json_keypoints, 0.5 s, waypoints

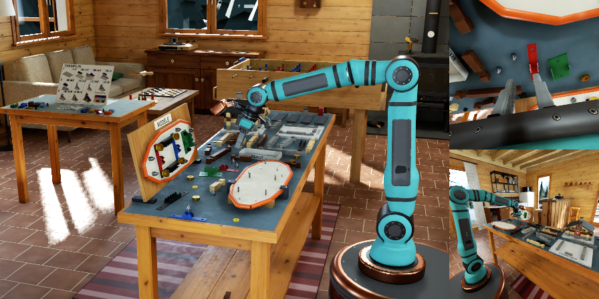R 650 -257 112, 33 -13 -94, 37 93 0, 30. Base. Camera 965 1904 735, -11 -95 -28, -99 12 0
{"arm": {"points": [611.1, -240.7, 224.0, 640.9, -280.1, 111.8, 659.8, -233.5, 111.7]}, "base": [0.0, 0.0, 0.000]}

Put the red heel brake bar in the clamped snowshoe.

{"arm": {"points": [649.0, -227.7, 156.1, 683.9, -272.2, 47.4, 706.0, -227.1, 47.6]}, "base": [0.0, -0.1, 0.000]}
